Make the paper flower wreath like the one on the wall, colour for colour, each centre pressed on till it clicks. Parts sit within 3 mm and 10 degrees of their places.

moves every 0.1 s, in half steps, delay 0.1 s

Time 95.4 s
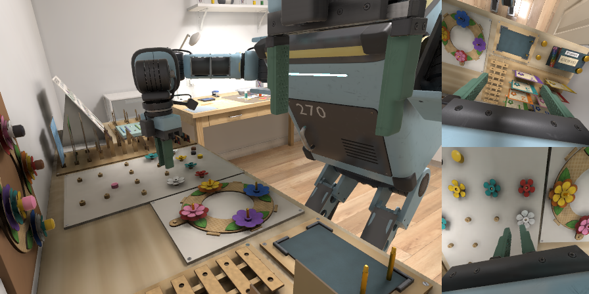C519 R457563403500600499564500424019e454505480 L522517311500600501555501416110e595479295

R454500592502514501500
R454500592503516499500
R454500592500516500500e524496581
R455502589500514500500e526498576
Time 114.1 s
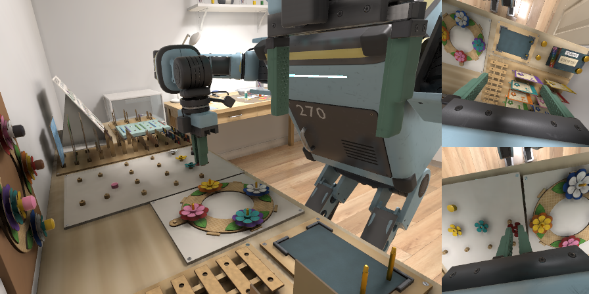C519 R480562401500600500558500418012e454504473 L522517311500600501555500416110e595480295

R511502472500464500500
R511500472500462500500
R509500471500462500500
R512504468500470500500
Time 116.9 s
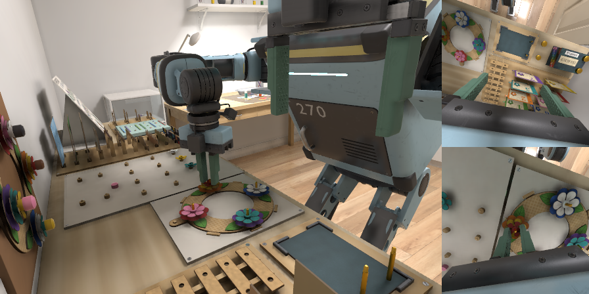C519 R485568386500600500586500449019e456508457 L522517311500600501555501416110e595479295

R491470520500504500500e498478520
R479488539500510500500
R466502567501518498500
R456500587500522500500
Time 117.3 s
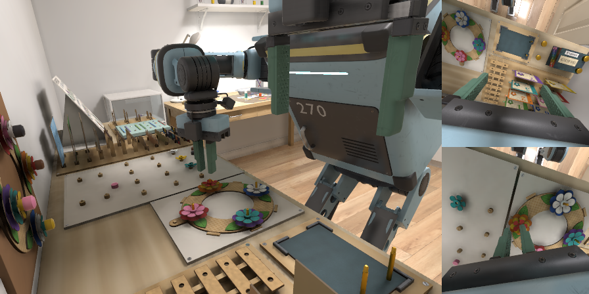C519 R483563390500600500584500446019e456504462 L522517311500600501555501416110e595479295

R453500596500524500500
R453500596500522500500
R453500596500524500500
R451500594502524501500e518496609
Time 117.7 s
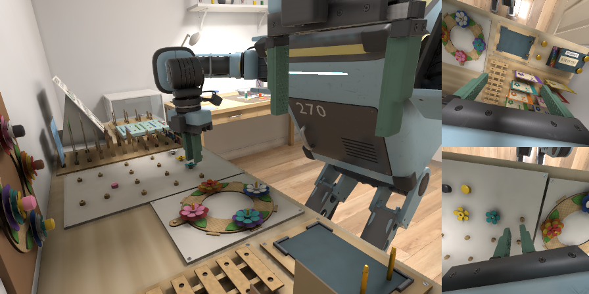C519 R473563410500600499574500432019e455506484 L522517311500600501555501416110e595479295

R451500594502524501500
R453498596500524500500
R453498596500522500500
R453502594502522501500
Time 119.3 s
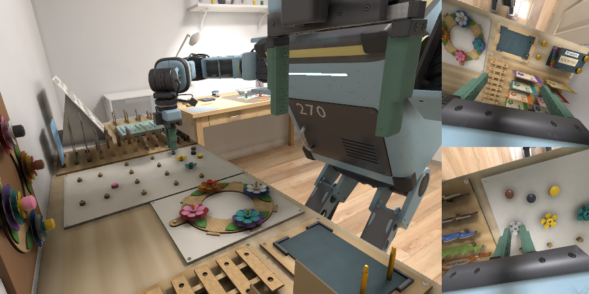C519 R453569453500600500549500413019e471510527 L522517311500600501555500416110e595479295

R500508500
hold
hold
R500502500500500500497
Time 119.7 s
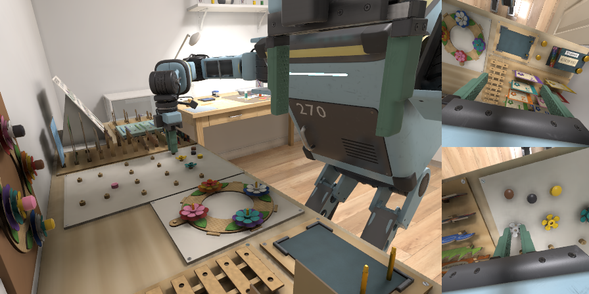C519 R453571453500600500549500413019e471511527 L522517311500600501555501416110e595479295

hold
R500502500501500498497
hold
R500502500500500500497
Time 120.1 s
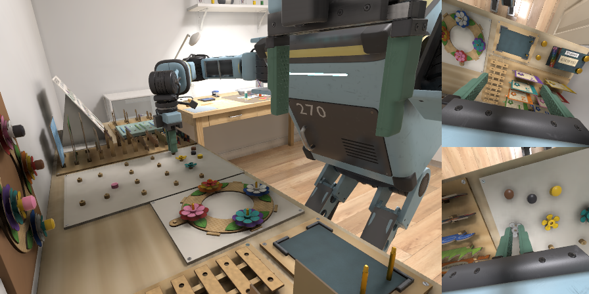C519 R453571453500600500549500413014e471511527 L522517311500600501555501416110e595479295

hold
hold
hold
R500474500
R501448496e498478499
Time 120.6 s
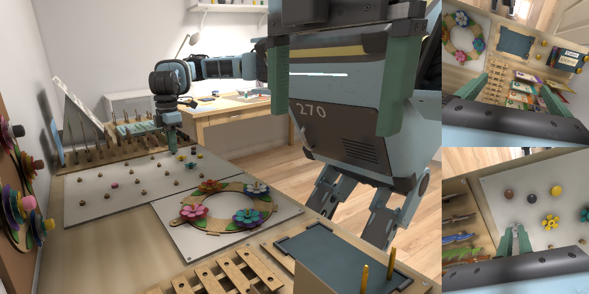C519 R453571453500600500549500413013e471511527 L522517311500600501555501416110e595479295

R504452480500502500500e490478486
R510474461500504500500
R519490435500508500500
R524496411500510500500
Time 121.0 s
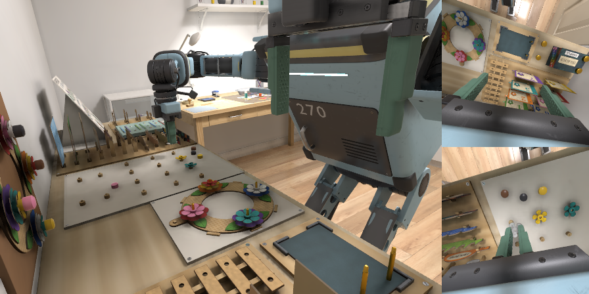C519 R454562449500600500547500412013e469507523 L522517311500600501555500416110e595479295

R528498400500512500500
R528498398500514500500
R530500400500514500500e466490397
R530500400500512500500e473488395
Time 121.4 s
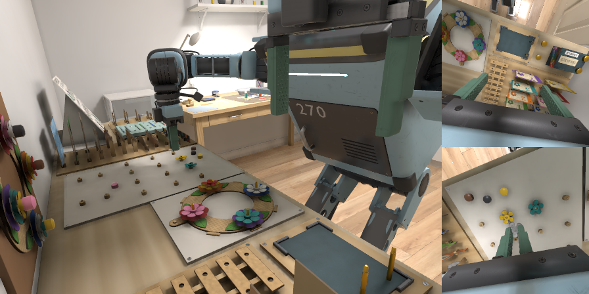C519 R459562428500600500539500408013e459506504 L522517311500600501555500416110e595479295

R528500400498512499500e481494395
R528500400498514499500e488494400
R528500398500514500500
R530502400500512500500
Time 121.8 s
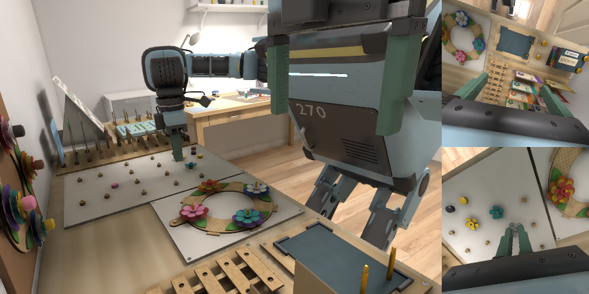C519 R465562407500600500530500405013e454504482 L522517311500600501555500416110e595479295

R530500398497512501500
R528500400497514501500
R528500400500514500500
R527500402500512500500
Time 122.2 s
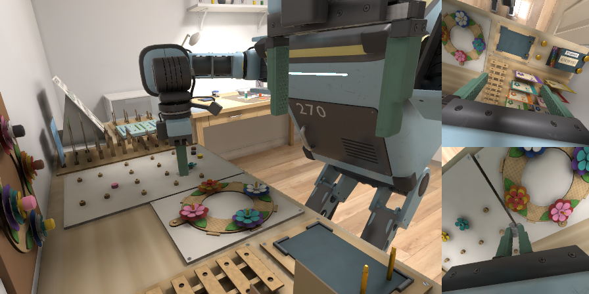C519 R471562385500600500520500402013e456504459 L522517311500600501555500416110e595479295

R525502409500510500500
R522506423497508501500e531496428
R516508444e524496451
R509506465e515500471
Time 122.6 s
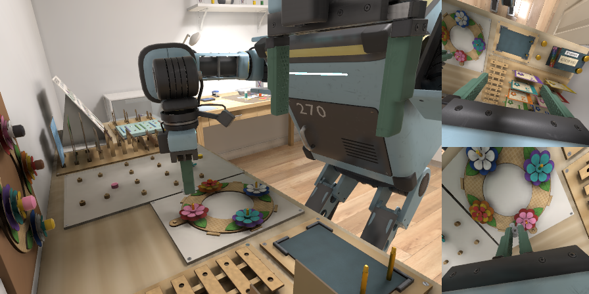C519 R477563365500600501512501401013e463505440 L522517311500600501555500416110e595479295

R502506486e506504489
Re501502496
hold
hold
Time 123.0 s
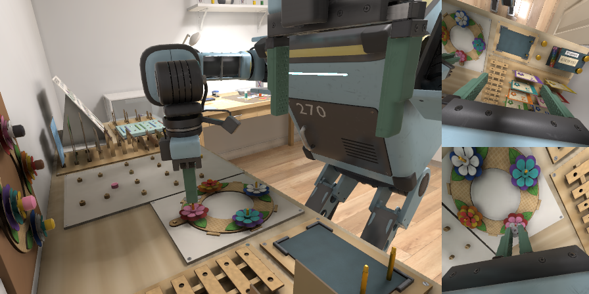C519 R478564361500600500512500401013e465505436 L522517311500600501555500416110e595479295

hold
R500504500
R498506499
R498512499
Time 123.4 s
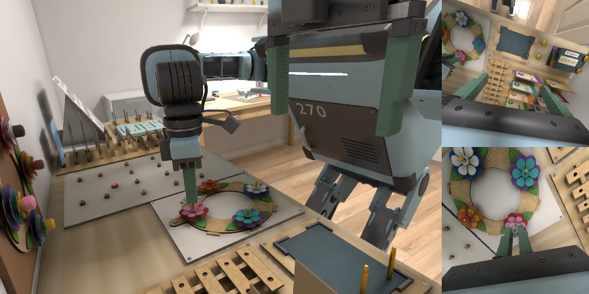C519 R478564361500600500512500401013e465505436 L522517311500600501555501416110e595479295

R500516500
R500518500
R500518500
R500512500
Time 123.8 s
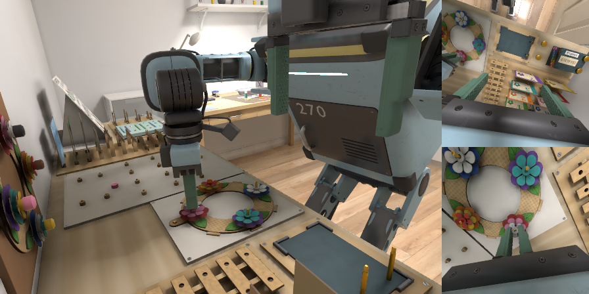C519 R477567361500600500512500401013e465507436 L522517311500600501555501416110e595479295

hold
hold
R500500500500500500506
hold
hold
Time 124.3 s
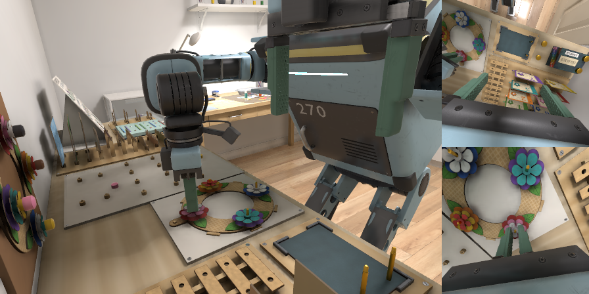C519 R477568361500600500512500401014e465508436 L522517311500600501555501416110e595479295

hold
R500496500
R500478500
R499460504
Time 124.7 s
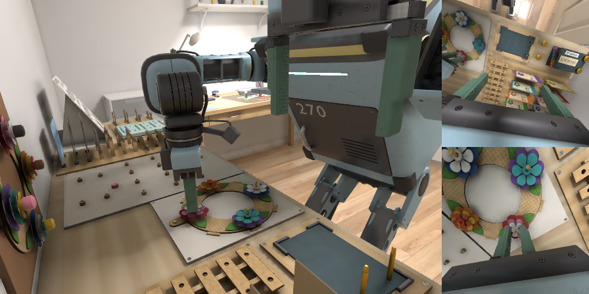C519 R477568361500600500512500401019e465508436 L522517311500600501555501416110e595479295

R496468520500498500500
R492490539500494500500
R486500565500490500500
R479500586501486498500
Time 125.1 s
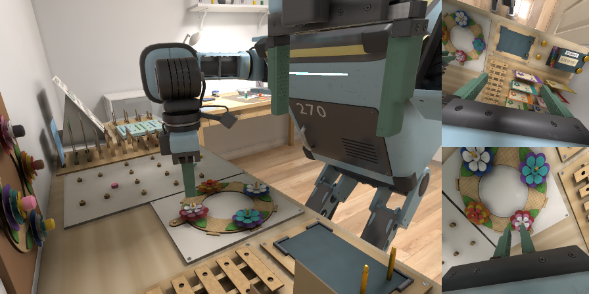C519 R476563366500600499515500401019e463505440 L522517311500600501555501416110e595479295

R478500596501484498500
R479500598502484501500
R479500598502486501500
R478500596500486500500e487496594
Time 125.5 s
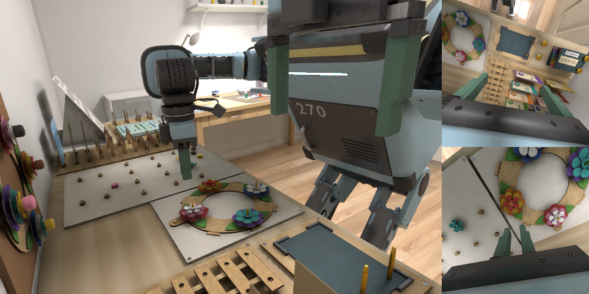C519 R472563387500600500526500404019e456505459 L522517311500600501555501416110e595479295

R478502596501484498500e493494601
R479500598503484499500
R477498598500486500500
R479506598502486501500
